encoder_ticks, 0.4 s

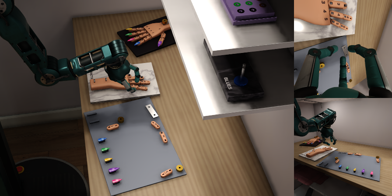R joints -2 12 98 25 -115 35, 498 65 114, 48 7 -88, 77 -51 38, 31, tips 0 -24 152, 21 12 152, -21 12 152. Torso joints 761. Base. Camera 336 -1238 1389, 12 69 -72, 99 -16 0
2027,2183,3158,2336,745,2447,31,0,-24,152,21,12,152,-21,12,152,761,0,0,2048

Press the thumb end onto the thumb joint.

2007,2087,3278,2070,745,2084,31,0,-24,152,21,12,152,-20,12,152,761,0,0,2048
